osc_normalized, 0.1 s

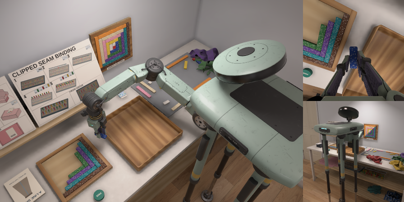R 535 444 119, -1 -1 -100, 47 -88 0, 21. Base. Camera -213 710 1203, 52 -42 -74, -61 -79 2

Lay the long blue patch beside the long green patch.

[-0.019, 0.145, -0.006, 0.004, 0.013, -0.077, 0.82, 0.000, 0.000, 0.000]
